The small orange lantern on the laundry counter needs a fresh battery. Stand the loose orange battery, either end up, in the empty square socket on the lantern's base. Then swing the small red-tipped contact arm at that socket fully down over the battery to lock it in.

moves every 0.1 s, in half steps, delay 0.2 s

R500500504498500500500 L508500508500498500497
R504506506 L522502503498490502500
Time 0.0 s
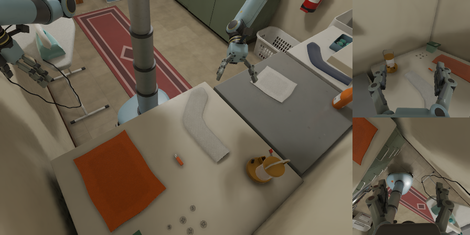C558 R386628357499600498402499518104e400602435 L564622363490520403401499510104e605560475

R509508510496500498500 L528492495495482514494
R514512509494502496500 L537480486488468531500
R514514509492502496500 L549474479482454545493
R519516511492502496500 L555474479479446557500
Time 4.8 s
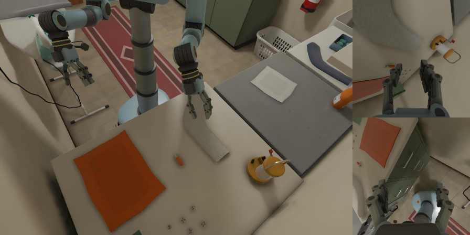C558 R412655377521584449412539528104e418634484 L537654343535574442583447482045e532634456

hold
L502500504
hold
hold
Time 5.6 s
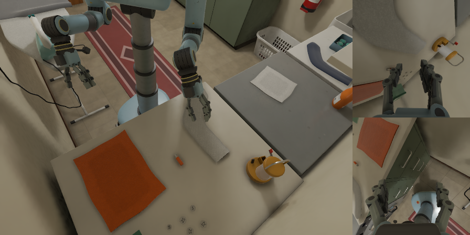C558 R413658377521583449412539528104e418639483 L536657342535575444584448483045e532639453

L446512421518434545500
L437520411516428543500
L437534413512430537500
L442548427506440530500
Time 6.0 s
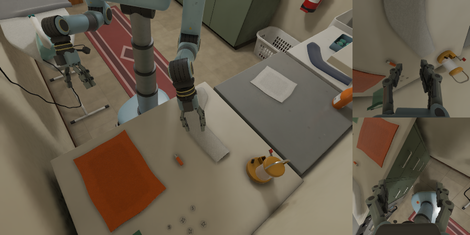C558 R412658377521584449412539528104e418639483 L529659331531588464595471510045e525635430

L457556450501454520500
L471556471499468514500
L483548487496482508500
L492538496496492506500
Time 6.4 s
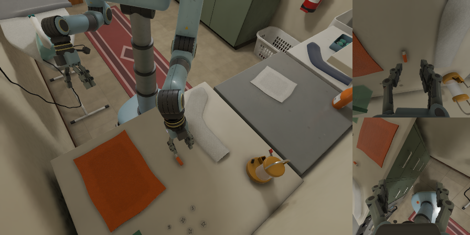C558 R412658377521584449412539528104e419639483 L518667315523596482586488549045e518623408

L496522502
L500508504498500500500
hold
L502498504
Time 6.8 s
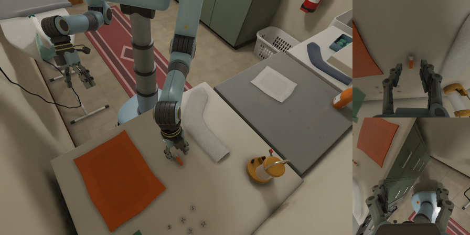C558 R412658377521584449412539528104e418639483 L515675312521596483582492557045e518621405

hold
L502498502498500500497
L500502502498500500497
L500504502
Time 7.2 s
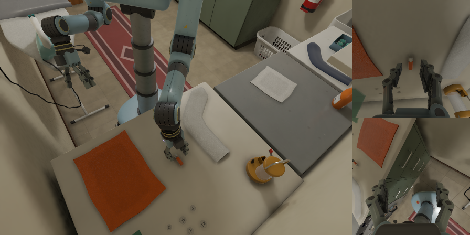C558 R412658377521584449412539528104e418639483 L515675313521596484582491557045e517621406

L500504502496500502500
L502504500496500502495
L502506500
L500506502498500500497
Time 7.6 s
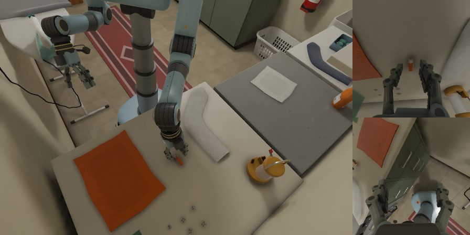C558 R412658377521584449412539528104e418639483 L515677313521596484582492557042e517621406

L500504502
L500502500496500500500
L502502500
L500502500
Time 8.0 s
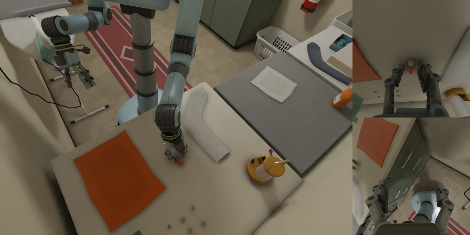C558 R412658377521584449412539528104e418639483 L515680313521596483582492557033e518621406

L500500500
L500498498496500500497
L500496498496500500497
L500496498
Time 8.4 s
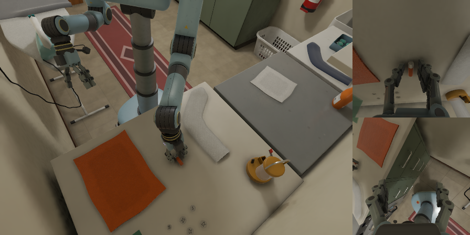C558 R412658377521584449412539528104e418639483 L516682313521596483582492557034e518621406

R500500502 L498490498
hold
hold
hold
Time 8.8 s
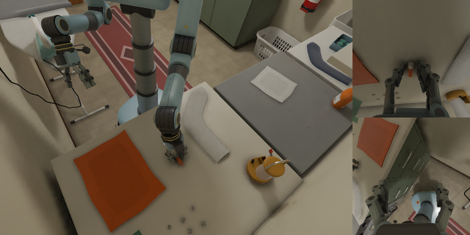C558 R412658377521584449412539528104e418639483 L516682313521596483582492557030e518621406

hold
hold
L500490498496500502493
L500492498496500502469
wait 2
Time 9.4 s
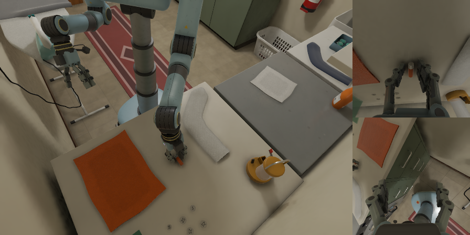C558 R412658377521584449412539528104e418639483 L516682313521596483582492557028e518621406

hold
hold
hold
hold
